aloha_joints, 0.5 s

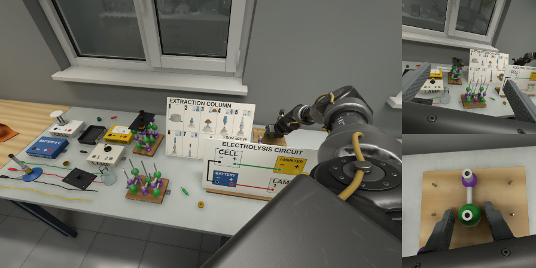R joints 62 71 -119 54 -11 3 -53, 446 -804 38, 42 -30 -86, -58 -81 0, 46. L joints 20 60 6 113 -51 29 -110, 510 319 454, 44 -89 -7, -90 -44 0, 110. Torso joints 822. Base. Head -38 44. Camera 116 -51 742, 57 -44 -70, -61 -79 0
[0.346, 1.046, 0.110, 1.967, -0.885, 0.512, -1.926, 1.00, 1.087, 1.241, -2.077, 0.944, -0.190, 0.054, -0.924, 0.42, 0.822, 0.000, 0.000, 0.000, -0.662, 0.768]

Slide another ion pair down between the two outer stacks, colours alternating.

[0.345, 1.046, 0.111, 1.967, -0.884, 0.512, -1.926, 1.00, 1.089, 1.240, -2.077, 0.944, -0.192, 0.054, -0.924, 0.23, 0.822, 0.000, 0.000, 0.000, -0.660, 0.768]
